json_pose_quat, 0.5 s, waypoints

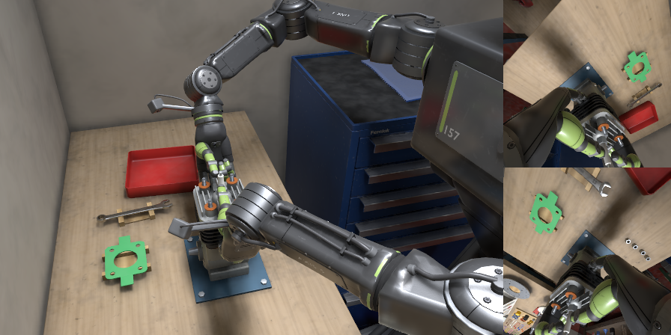R 470 -241 161, 13 96 -23, -3 -23 -97, 93, tips 15 -5 124, 24 103 125, 6 103 125, -10 41 66, -21 39 59. L 482 -150 162, -13 -96 -24, -4 -24 97, 96, tips 15 8 124, 24 -104 125, 6 -104 125, -10 -40 66, -21 -39 60. Base. Camera 667 438 706, -31 -76 -57, -93 38 0
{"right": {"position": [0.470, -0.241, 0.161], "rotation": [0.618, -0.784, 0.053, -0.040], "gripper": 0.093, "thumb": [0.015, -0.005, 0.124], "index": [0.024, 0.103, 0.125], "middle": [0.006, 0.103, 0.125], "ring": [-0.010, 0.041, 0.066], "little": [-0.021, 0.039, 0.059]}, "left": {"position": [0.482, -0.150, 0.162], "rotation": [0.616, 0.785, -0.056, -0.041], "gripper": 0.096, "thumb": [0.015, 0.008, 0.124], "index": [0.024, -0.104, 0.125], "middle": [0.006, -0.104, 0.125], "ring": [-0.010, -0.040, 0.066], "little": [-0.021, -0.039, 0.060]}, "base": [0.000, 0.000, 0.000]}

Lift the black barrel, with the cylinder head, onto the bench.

{"right": {"position": [0.471, -0.243, 0.163], "rotation": [0.638, -0.767, 0.051, -0.041], "gripper": 0.085, "thumb": [0.015, 0.004, 0.125], "index": [0.024, 0.106, 0.124], "middle": [0.006, 0.102, 0.126]}, "left": {"position": [0.482, -0.149, 0.163], "rotation": [0.637, 0.768, -0.054, -0.044], "gripper": 0.086, "thumb": [0.015, -0.003, 0.124], "index": [0.024, -0.102, 0.125], "middle": [0.007, -0.102, 0.125]}}
